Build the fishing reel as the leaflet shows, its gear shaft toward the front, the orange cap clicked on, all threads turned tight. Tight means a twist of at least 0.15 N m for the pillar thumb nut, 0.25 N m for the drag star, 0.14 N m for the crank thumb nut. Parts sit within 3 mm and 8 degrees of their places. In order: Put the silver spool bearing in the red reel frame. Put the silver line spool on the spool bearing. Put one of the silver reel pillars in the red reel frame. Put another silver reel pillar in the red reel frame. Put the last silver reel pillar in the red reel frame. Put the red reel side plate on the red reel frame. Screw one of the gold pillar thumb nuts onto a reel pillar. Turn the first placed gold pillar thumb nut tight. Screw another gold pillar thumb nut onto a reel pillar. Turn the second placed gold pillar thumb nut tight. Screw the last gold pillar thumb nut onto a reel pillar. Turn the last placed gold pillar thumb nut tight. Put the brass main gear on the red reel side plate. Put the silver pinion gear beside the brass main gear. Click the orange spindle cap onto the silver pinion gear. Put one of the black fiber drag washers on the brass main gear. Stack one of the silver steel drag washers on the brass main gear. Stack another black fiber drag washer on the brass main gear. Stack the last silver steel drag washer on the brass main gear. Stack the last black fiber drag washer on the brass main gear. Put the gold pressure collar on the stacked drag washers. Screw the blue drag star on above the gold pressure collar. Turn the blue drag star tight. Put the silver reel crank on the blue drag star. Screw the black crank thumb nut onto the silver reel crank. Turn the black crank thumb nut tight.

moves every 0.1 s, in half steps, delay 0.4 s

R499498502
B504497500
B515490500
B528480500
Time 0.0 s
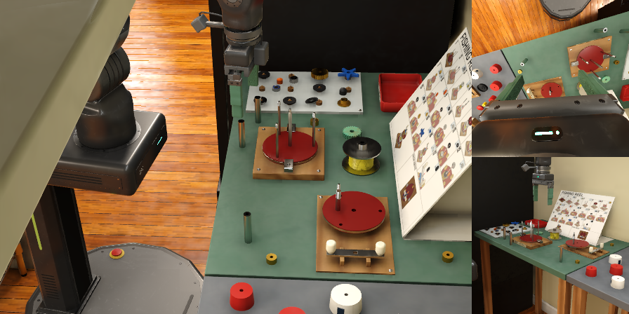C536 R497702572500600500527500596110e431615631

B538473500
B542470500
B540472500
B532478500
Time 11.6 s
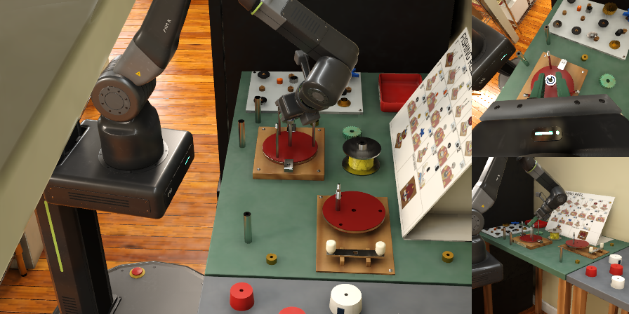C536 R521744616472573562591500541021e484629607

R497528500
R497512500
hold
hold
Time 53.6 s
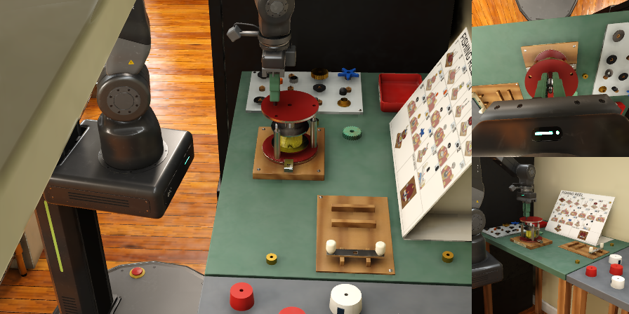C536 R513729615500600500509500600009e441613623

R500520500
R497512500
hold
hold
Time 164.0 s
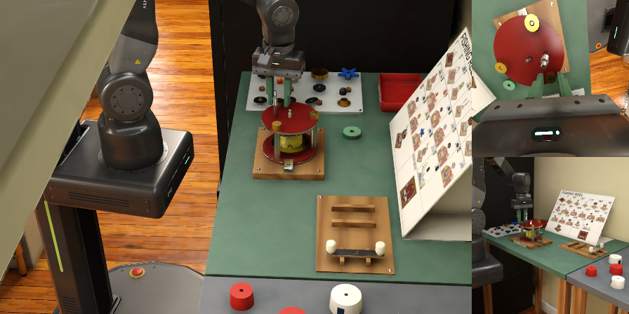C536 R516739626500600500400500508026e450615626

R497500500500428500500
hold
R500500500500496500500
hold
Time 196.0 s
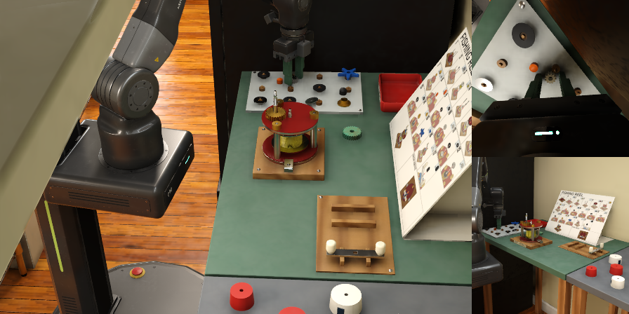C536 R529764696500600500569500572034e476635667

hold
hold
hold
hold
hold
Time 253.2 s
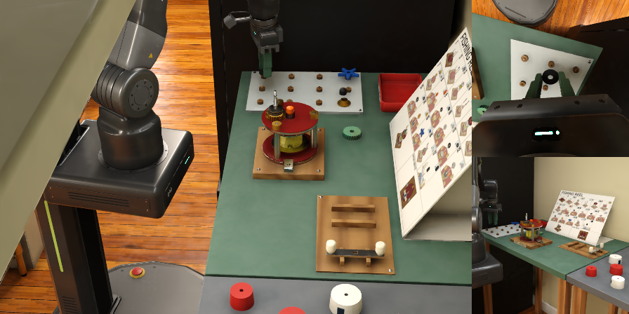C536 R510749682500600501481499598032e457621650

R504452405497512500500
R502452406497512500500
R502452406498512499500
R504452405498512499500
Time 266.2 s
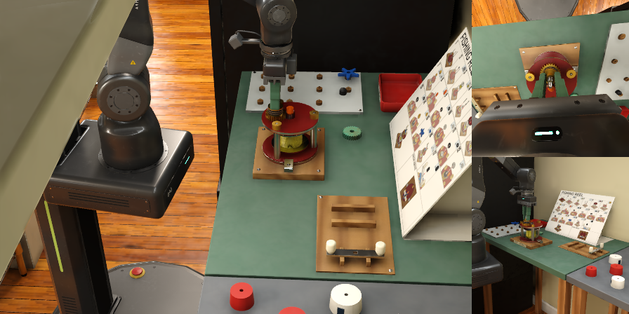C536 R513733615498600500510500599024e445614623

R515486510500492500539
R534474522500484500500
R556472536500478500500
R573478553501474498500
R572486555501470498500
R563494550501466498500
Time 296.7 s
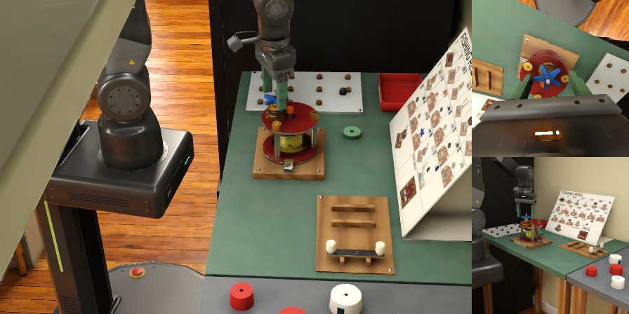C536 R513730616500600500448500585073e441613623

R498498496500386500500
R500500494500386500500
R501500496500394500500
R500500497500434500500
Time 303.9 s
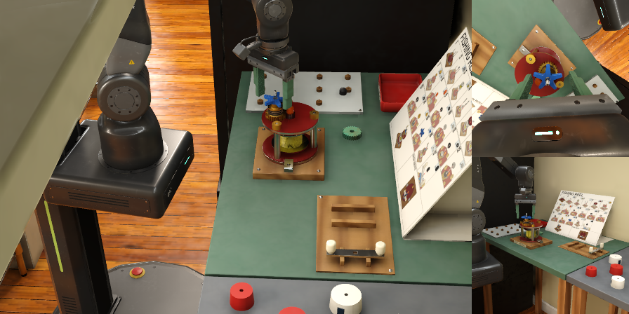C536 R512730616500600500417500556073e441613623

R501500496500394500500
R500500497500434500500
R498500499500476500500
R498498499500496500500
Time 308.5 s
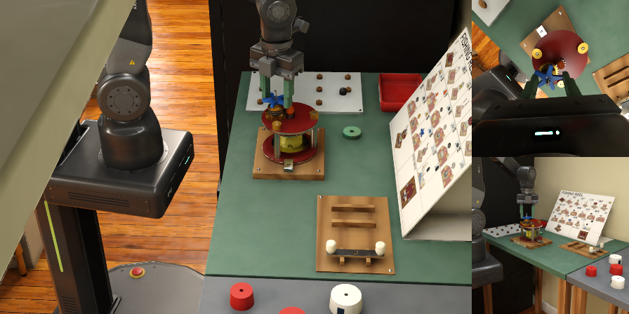C536 R514730614500600500579500439049e443614623

hold
hold
R500476497
R502450494500502500500
R507440477500506500500
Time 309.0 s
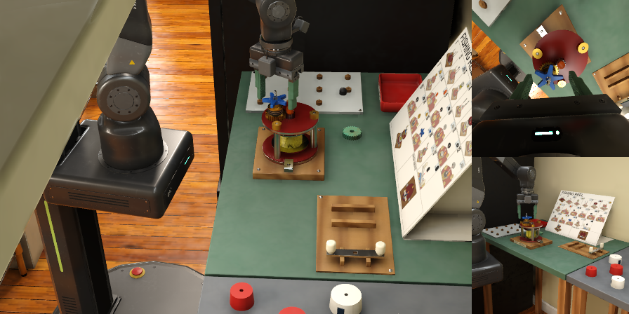C536 R514730614500600500579500439073e443614623

R514448457500512500500
R524480430500522500500
R530510414499530502500
R532530406499532502500
R533534404500530500500
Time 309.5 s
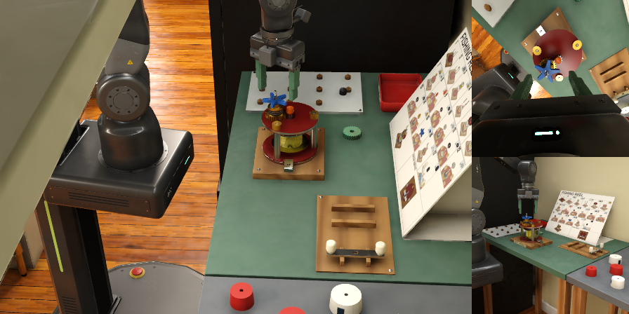C536 R515721611500600500577500436073e438613622

R533536404500530500500
R533536404498530499500
R531536404497530500500
R531536404497530500500
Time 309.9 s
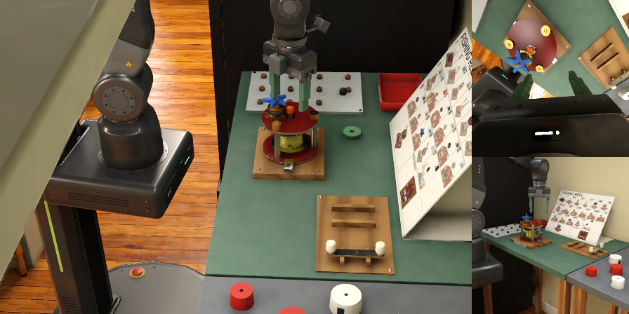C536 R522723593499600500562501422073e450615618

R533536404498530499500
R533536404498530499500
R532536406498530499500
R531536407498530499500
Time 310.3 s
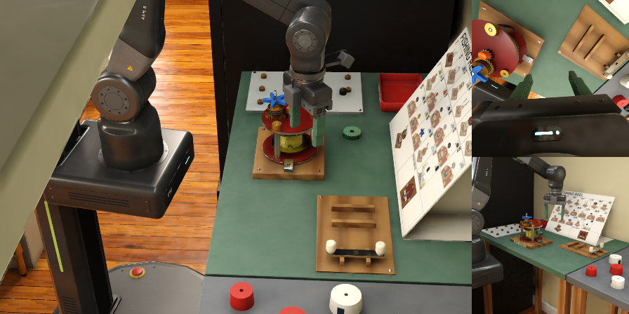C536 R529730573499600500544501410073e465620609

R531536407498530499500
R532536406497530500500
R534534407497528500500
R531534413498526499500
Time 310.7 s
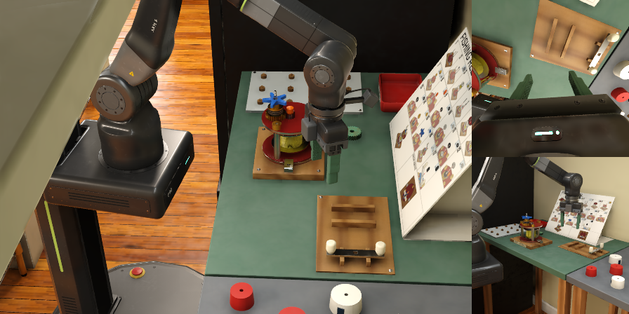C536 R537738553500600501523501403073e478628597

R522534429500522500500
R515532449498520499500
R508518475498512499500
hold
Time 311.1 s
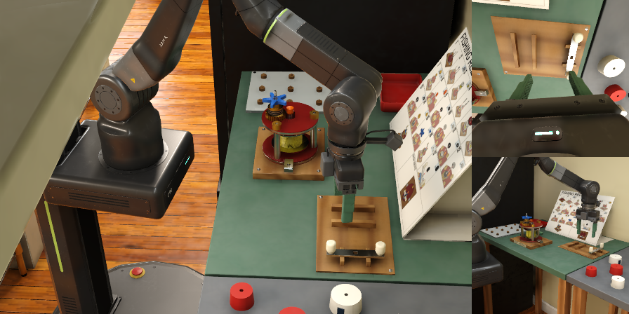C536 R544746533499600500501500400073e489638584

hold
hold
hold
hold
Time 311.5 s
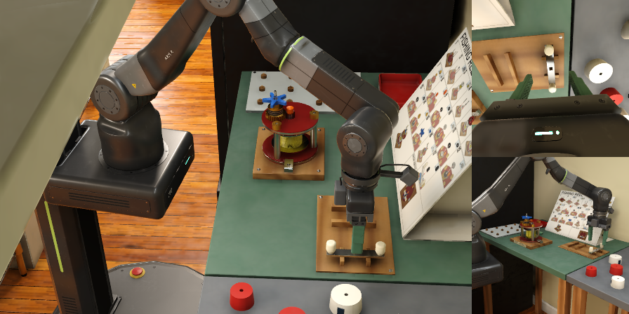C536 R547751523500600500490500401073e492644579

hold
R499496504
hold
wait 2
R499512502500500500460
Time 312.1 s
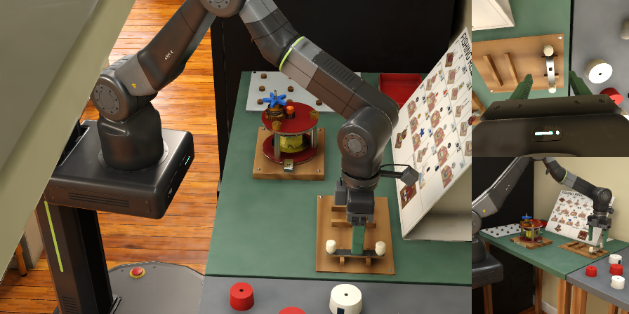C536 R547751523500600500490500401073e492644580

R498528499500500500460
R498540499500500500460
R499542502
R497536503498500499463
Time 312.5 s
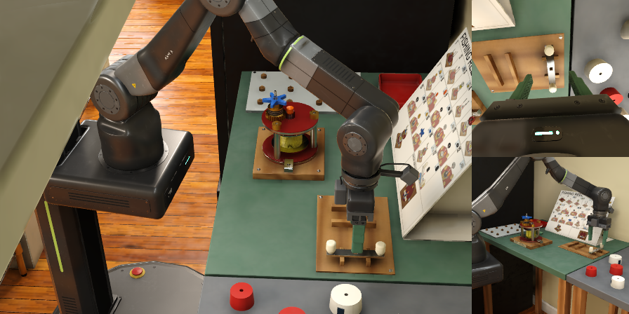C536 R547752524500600500490500401073e492644579

R497526503
R499510502
hold
hold
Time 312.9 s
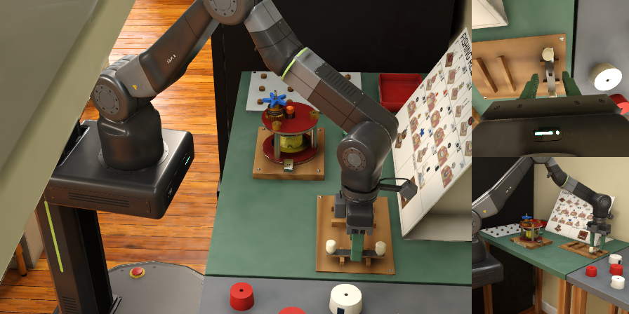C536 R547761523500600500490500401033e495648577

hold
hold
hold
R499500502500500500468
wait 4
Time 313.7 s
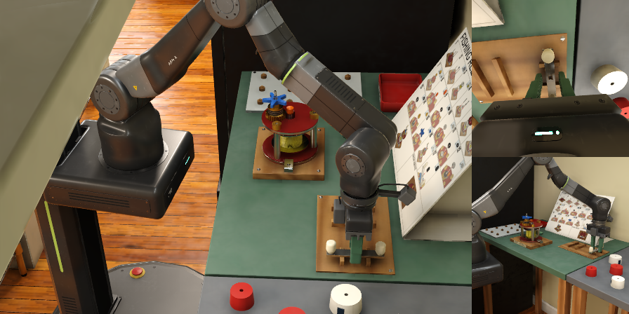C536 R547762523500600500490500401032e496648577

hold
hold
hold
R494478516500490500500
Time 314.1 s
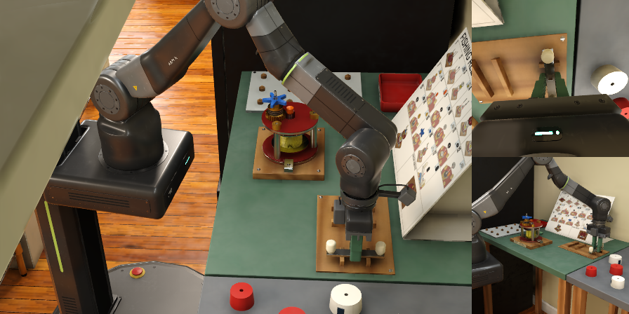C536 R547763523500600500490500401017e496648577

R488460532500480500500
R481442555500472500500
R475438571500466500500
R471434581500462500500
R468436581502458501500
R470438583502458501500
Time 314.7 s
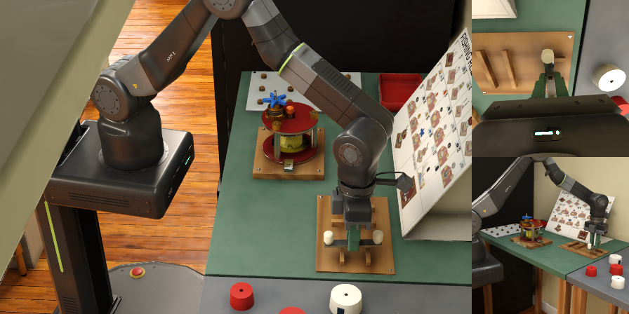C536 R545756529500600500503500400017e492642582

R470440583502458501500
R469442584500458500500
R469444584500458500500
R469448587502458501500
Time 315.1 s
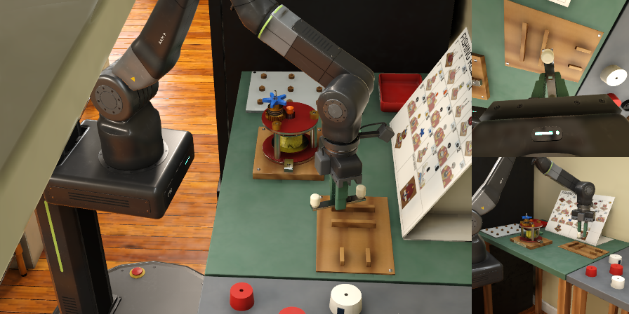C536 R539742546500600500532500405017e481630595

R467454589502458501500
R466462590502456501500
R466466590502456501500
R467472589502458501500
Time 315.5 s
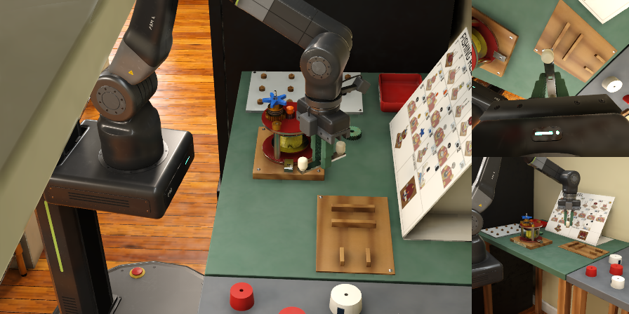C536 R532731564500600499559499420017e468621606

R467478589500458500500
R468482591501456498500
R465486594503456500500
R464488596502460501500
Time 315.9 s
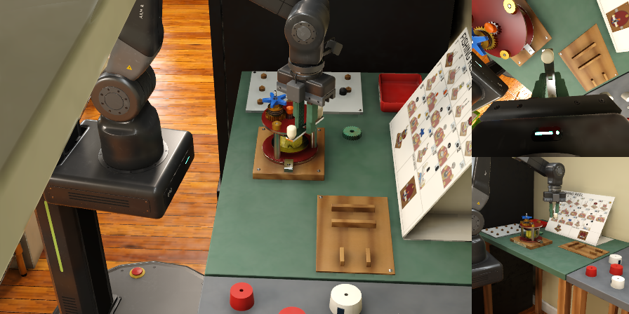C536 R525724583500600499582500442017e454616616

R466492593502464501500
R472498577502468501500
R481506555502472501500
R491506529501484498500
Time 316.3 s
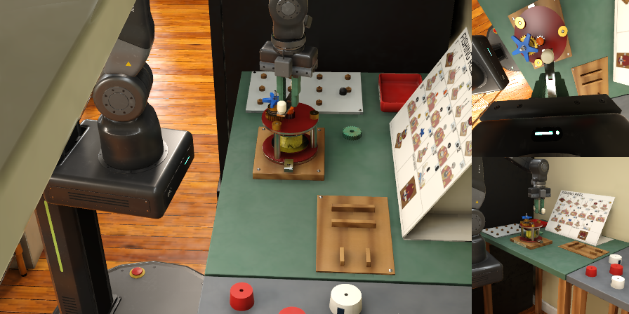C536 R518721603500600499596500471017e441613621

R496502510501494498500
hold
hold
hold
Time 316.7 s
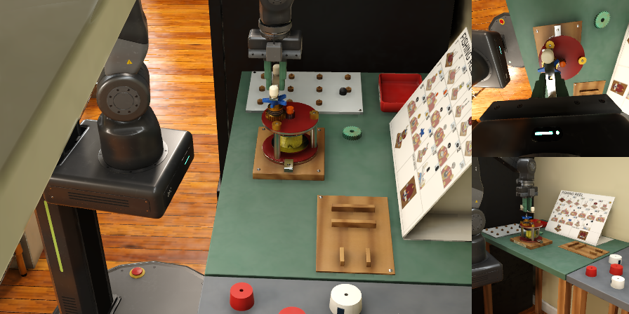C536 R513721615500600499599500490017e436613622

hold
R501500498
hold
R500500497
R498500499
hold
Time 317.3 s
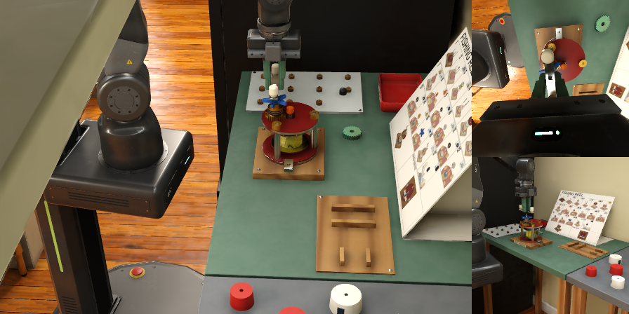C536 R513721615500600500600500490017e436613622

hold
R500506500
R500514500
R498518499
R498518499
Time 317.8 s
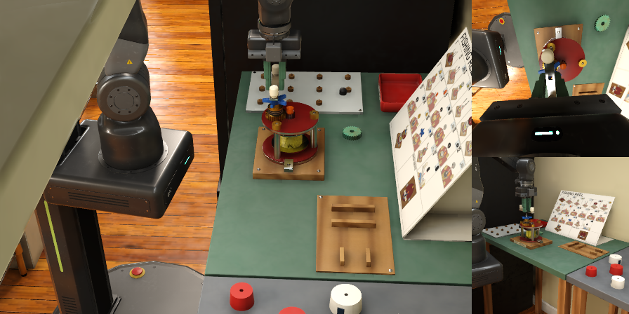C536 R513721615500600500600500490017e436613622

R500518500
R499516502
R499510502
hold
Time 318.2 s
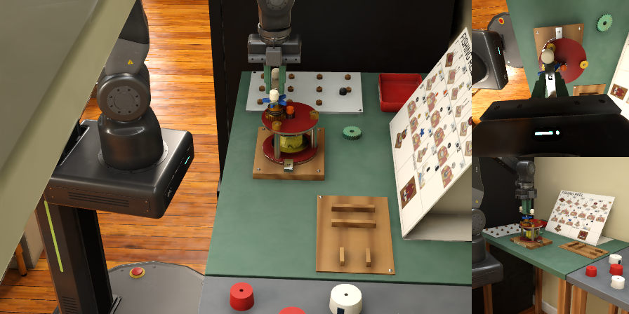C536 R513725615500600500600500490017e438613622

hold
R498500499500500500510
R498500499500500500507
hold
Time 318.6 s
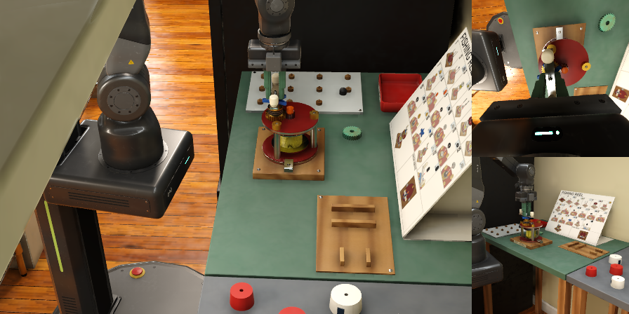C536 R513727615500600500600500490017e440613622

hold
R500498500
hold
hold
hold
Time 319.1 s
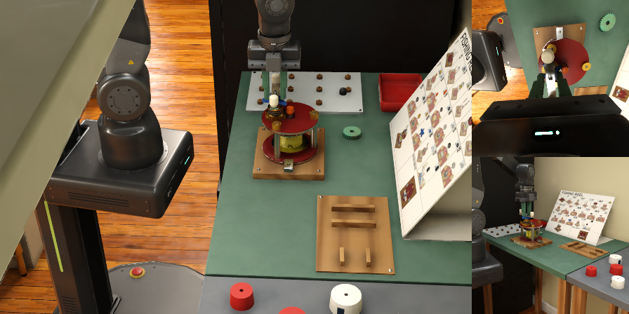C536 R513727615500600500600500490024e440613622

R506478502500498500508
R519458509500490500500
R545460521500466500500
R569476534500440500500
R573492538500426500500
R565500538500422500500
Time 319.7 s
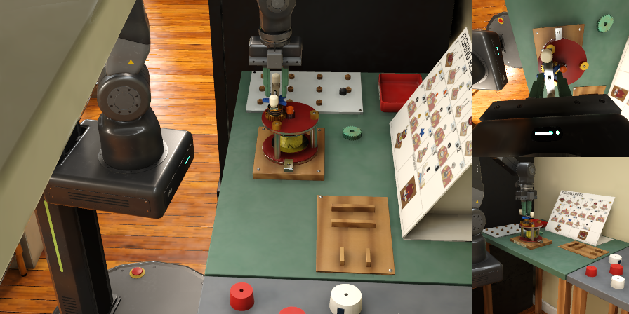C536 R515723616500600500600500493024e438613622

R558512546500420500500
R557524556500420500500
R555536567500422500500
R552542575501424498500
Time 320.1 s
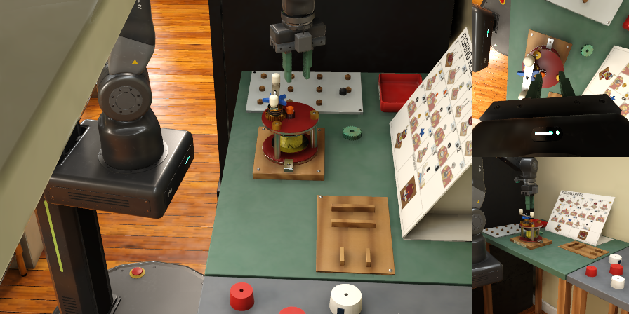C536 R529720623500600499591500542032e449615625

R548548579503428500500
R543552581502434501500
R538556581500436500500
R535558581501434498500
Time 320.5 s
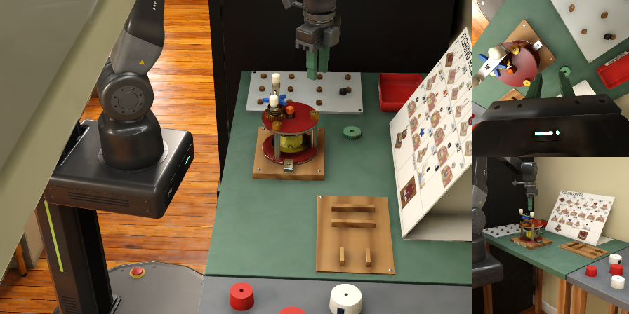C536 R541727637500600499553501585032e463619631

R534556580501428498500
R536556580501426498500
R535558579503430500500
R532558576503436500500
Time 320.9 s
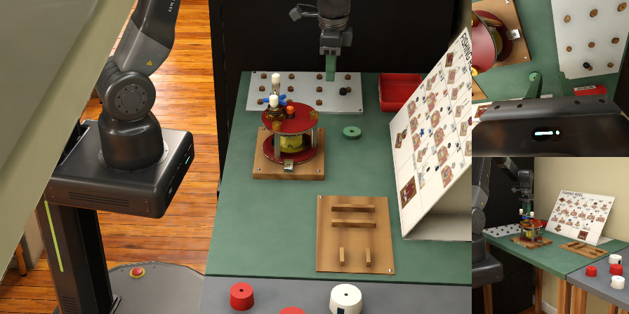C536 R550739655500600499507501600032e476626642

R524550561500444500500
R517540541500452500500
R507522519501470498500
R500506506
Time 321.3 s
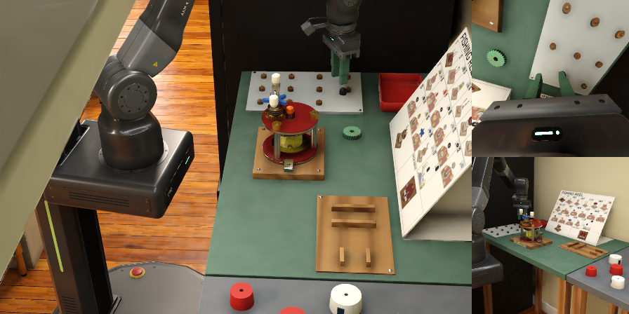C536 R557752672500600500456500590032e487635653

hold
R498498499
hold
hold
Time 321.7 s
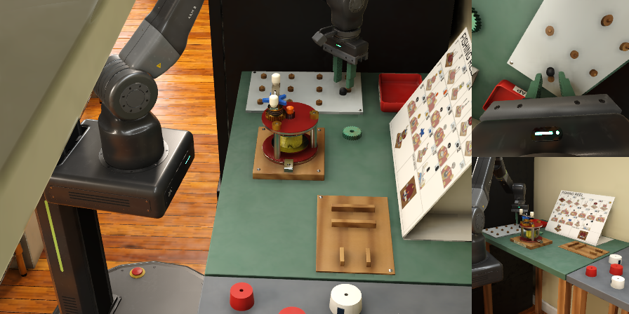C536 R560757678500600500436500577032e491640657

R497496497
R495496496
hold
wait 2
R498514499
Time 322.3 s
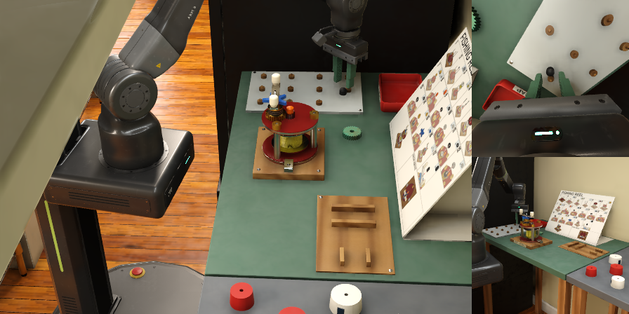C536 R560757678500600500437500578032e491640657

R498530499
R497534497
R497526497
R497514497
hold
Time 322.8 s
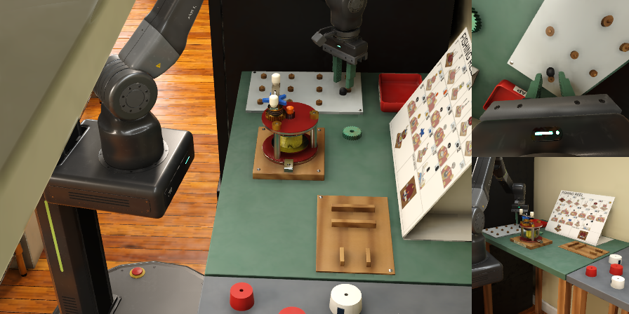C536 R560759678500600500437500578032e492641658

hold
R497498500500500500468
hold
hold
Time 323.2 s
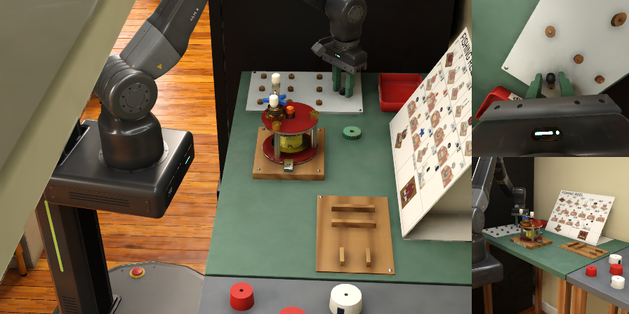C536 R560764678500600500437500578032e494643659

hold
hold
hold
hold
hold
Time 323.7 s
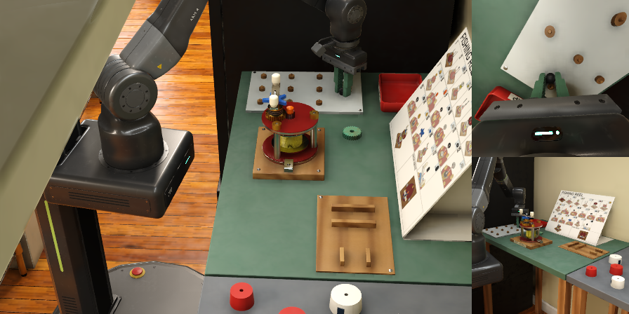C536 R559764678500600500437500578018e494643659

R493478486500484500500
R487458470500464500500
R475440446501452498500
R466436430500446500500
R464432423500438500500
R464434423499432502500
R462434422499432502500
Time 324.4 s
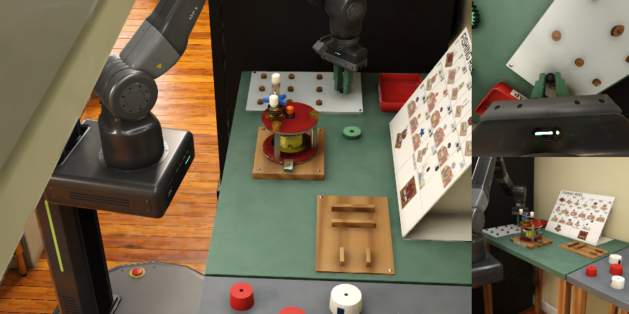C536 R558759674500600500425500566018e489637654

R461434420499434502500
R461434420500440500500
R460436422500442500500
R455438421500440500500
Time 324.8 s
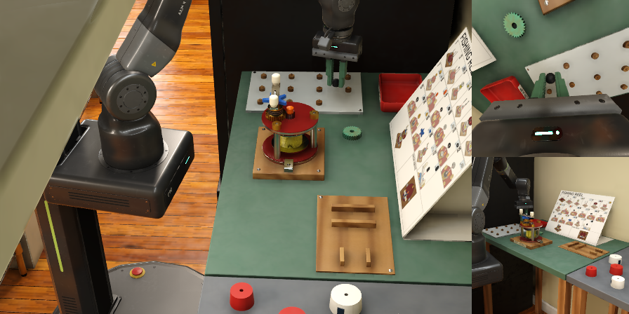C536 R551745658500600500403500525018e478627642

R451442422499436502500
R447448427497430500500
R445454433498426499500
R444466443500426500500
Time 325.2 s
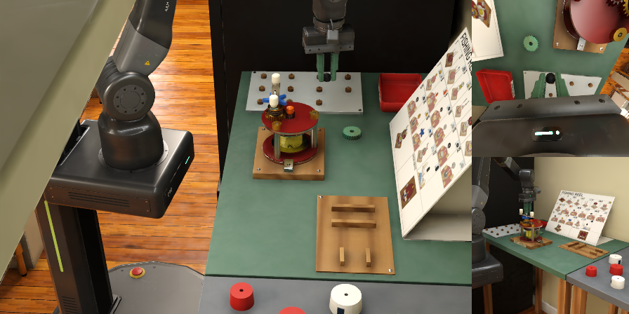C536 R543731641500600501402500480018e465619632

R443478453499428502500
R436490460499436502500
R430496465500444500500
R433504470500450500500
